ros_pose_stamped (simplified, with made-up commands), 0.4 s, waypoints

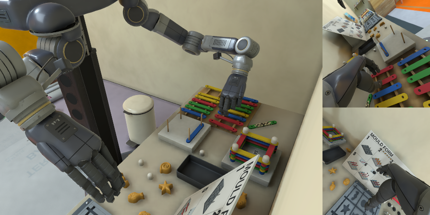R 371 -473 1053, 0 0 -100, 100 0 0, 96, tips 15 -12 123, 21 106 124, 4 106 125, -13 107 122, -28 104 102. L 514 84 854, 0 0 -100, 13 99 0, 23, tips 15 -28 125, 24 -65 126, 6 -66 126, -10 -40 66, -21 -39 59. Base. Camera 629 -660 1397, -38 72 -58, 90 43 -7
right_pose: {position: {x: 0.3714, y: -0.4728, z: 1.0528}, orientation: {x: -0.707, y: -0.707, z: 0.001, w: 0.001}}
right_gripper: {position: 0.0960}
right_thumb: {thumb_x: 0.0149, thumb_y: -0.0120, thumb_z: 0.1231}
right_index: {index_x: 0.0211, index_y: 0.1056, index_z: 0.1242}
right_middle: {middle_x: 0.0039, middle_y: 0.1063, middle_z: 0.1253}
right_ring: {ring_x: -0.0126, ring_y: 0.1067, ring_z: 0.1216}
right_little: {little_x: -0.0282, little_y: 0.1043, little_z: 0.1022}
left_pose: {position: {x: 0.5138, y: 0.0842, z: 0.8537}, orientation: {x: 0.065, y: 0.998, z: -0.001, w: 0.001}}
left_gripper: {position: 0.0226}
left_thumb: {thumb_x: 0.0147, thumb_y: -0.0280, thumb_z: 0.1247}
left_index: {index_x: 0.0239, index_y: -0.0654, index_z: 0.1256}
left_middle: {middle_x: 0.0062, middle_y: -0.0658, middle_z: 0.1258}
left_ring: {ring_x: -0.0099, ring_y: -0.0402, ring_z: 0.0656}
left_little: {little_x: -0.0212, little_y: -0.0395, little_z: 0.0592}
base: {forward: 0.0000, left: 0.0000, turn_left: 0.000}

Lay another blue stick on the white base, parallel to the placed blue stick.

right_pose: {position: {x: 0.3711, y: -0.4728, z: 1.0529}, orientation: {x: -0.707, y: -0.707, z: 0.001, w: 0.000}}
left_pose: {position: {x: 0.5176, y: 0.0904, z: 0.8454}, orientation: {x: 0.090, y: 0.996, z: 0.000, w: -0.001}}
left_gripper: {position: 0.0227}
left_thumb: {thumb_x: 0.0150, thumb_y: -0.0276, thumb_z: 0.1247}
left_index: {index_x: 0.0239, index_y: -0.0651, index_z: 0.1256}
left_middle: {middle_x: 0.0062, middle_y: -0.0655, middle_z: 0.1258}
left_ring: {ring_x: -0.0099, ring_y: -0.0404, ring_z: 0.0652}
left_little: {little_x: -0.0217, little_y: -0.0394, little_z: 0.0587}
